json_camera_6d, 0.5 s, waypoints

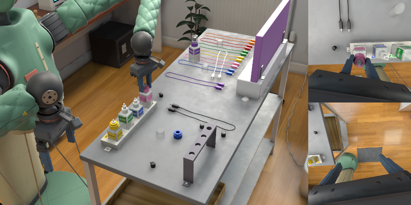R -258 137 1057, 4 82 58, -32 56 -76, 110. L -38 -64 1615, 5 82 58, -70 44 -57, 34. Base. Camera 998, -4 -82 -58
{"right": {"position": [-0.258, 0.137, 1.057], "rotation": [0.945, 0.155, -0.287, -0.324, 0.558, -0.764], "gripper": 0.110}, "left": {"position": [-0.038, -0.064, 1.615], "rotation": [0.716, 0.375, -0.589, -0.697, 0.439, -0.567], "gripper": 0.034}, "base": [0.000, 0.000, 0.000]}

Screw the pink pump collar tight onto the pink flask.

{"right": {"position": [-0.258, 0.137, 1.057], "rotation": [0.945, 0.155, -0.287, -0.324, 0.557, -0.765], "gripper": 0.110}, "left": {"position": [-0.038, -0.063, 1.616], "rotation": [-0.235, 0.572, -0.786, -0.971, -0.103, 0.216], "gripper": 0.025}, "base": [0.000, 0.000, 0.000]}
